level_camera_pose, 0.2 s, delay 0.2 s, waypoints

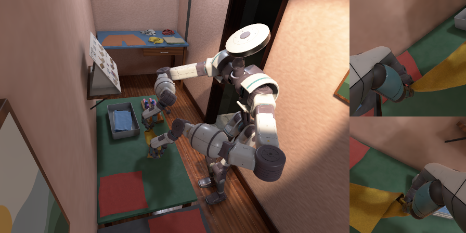R -103 940 1063, 0 100 0, -100 0 -8, 0, tips 20 47 153, 25 68 155, 6 62 155. L -30 940 826, 0 100 0, 98 0 20, 0, tips 21 -44 154, 32 -63 155, 6 -64 154. Base. Camera 1110, 4 62 78, 100 -7 0
R474735516500600500400500492000t500500500i500500500m500500500 L493735456500600500598500520000t500500500i500500500m500500500 B500500500

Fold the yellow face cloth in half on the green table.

R481742518499600500400499493001t504529488i504477490m501490494 L499742459499600500598501520000t504467487i496522490m501508496
